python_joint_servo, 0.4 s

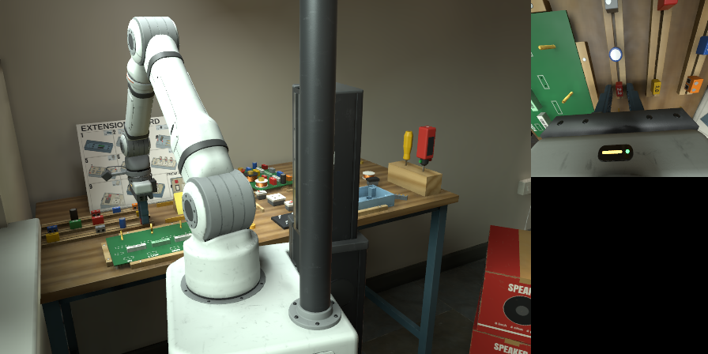R joints 71 39 105 0 36 -84, 230 -499 28, 0 1 -100, 22 -97 -1, 26. Torso joints 493. Base. Camera 142 766 544, -21 -93 -31, -97 23 -2
arm.servo_j([1.242, 0.684, 1.833, 0.001, 0.632, -1.469])
arm.gripper.move(0.026)
torso.move(0.493)
base.move(0.000, 0.000, 0.000)

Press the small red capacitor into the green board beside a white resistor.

arm.servo_j([1.242, 0.689, 1.832, 0.001, 0.627, -1.469])
arm.gripper.move(0.000)
